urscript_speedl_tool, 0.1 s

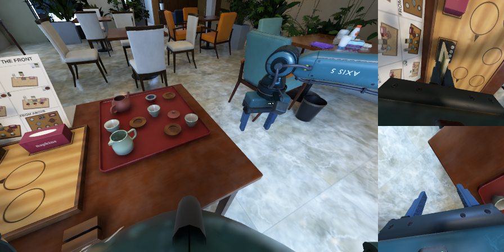R 223 322 346, 0 100 -1, -100 0 -7, 74. L -687 257 273, 0 100 1, 40 1 -91, 4. Base. Head 0 43. Camera 1178, 0 68 73, 100 0 0

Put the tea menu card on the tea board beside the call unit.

speedl(in_tool([0.000, 0.000, 0.000, 0.00, 0.00, 0.00]), a=5) # right
rq_move(83) # right
speedl(in_tool([0.000, 0.000, 0.000, 0.00, 0.00, 0.00]), a=5) # left
rq_move(254) # left
set_base([0.000, 0.000, 0.00])
set_head([0.00, 0.00])
